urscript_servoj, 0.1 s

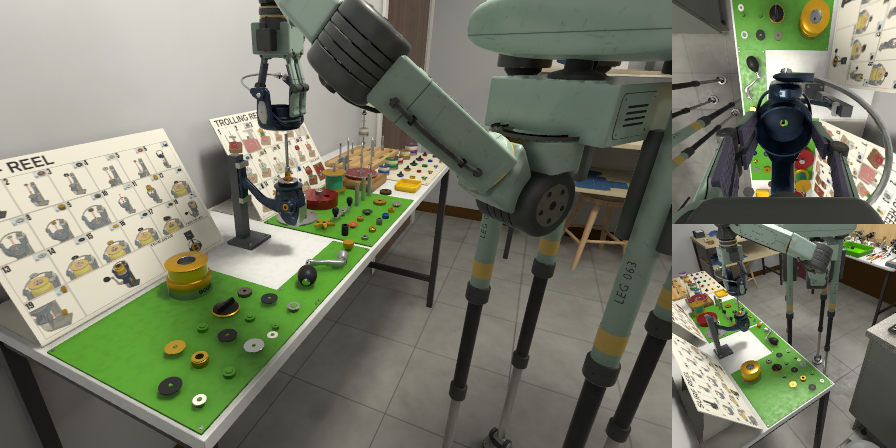R joints 5 124 69 84 57 111 45, 481 -386 328, 1 0 -100, 56 -83 0, 66. Torso joints 604. Base. Camera 791 367 431, -46 -79 -41, -87 50 1
servoj([0.0815, 2.1607, 1.2090, 1.4640, 0.9877, 1.9318, 0.7865])
rq_move(115)
set_torso([0.604])
set_base([0.000, 0.000, 0.0000])

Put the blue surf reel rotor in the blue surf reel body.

servoj([0.0981, 2.1645, 1.2108, 1.4660, 0.9785, 1.9243, 0.7650])
rq_move(132)
set_base([0.000, 0.000, -0.0001])
